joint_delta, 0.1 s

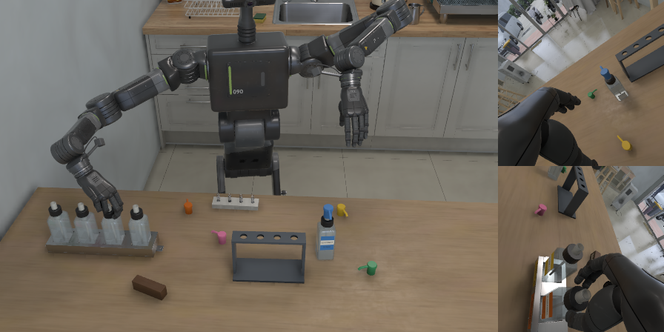R joints 60 61 -45 62 101 -79 -60, 515 -458 1023, 0 0 -100, 60 80 0, 41, tips 16 19 124, 24 75 126, 6 75 126, -10 41 66, -21 39 59. L joints -15 124 27 125 90 -54 58, 407 275 1187, 0 0 -100, -100 0 0, 96, tips 15 12 123, 21 -106 124, 4 -106 125, -13 -107 122, -28 -104 102. Torso joints 374. Base. Camera 1732 -91 2014, -82 4 -57, 6 100 -2

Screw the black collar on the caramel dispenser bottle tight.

R500501500501499502503499t500502500i500498500m500498500r500500500l501499500 B500500500
